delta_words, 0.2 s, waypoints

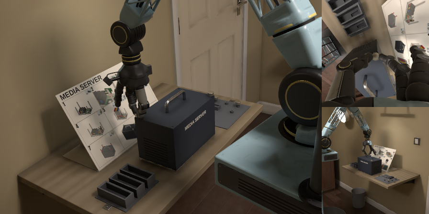R -125 598 1137, 0 100 0, -48 0 88, 14, tips 0 -19 175, 30 101 173, 0 18 177, -30 96 176. Base. Camera 796, -4 46 89, 100 8 0

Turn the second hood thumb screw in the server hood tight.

R down 1 away 1 cw 6 close 14t500536479i500495502m500445461r500499500 B500500500
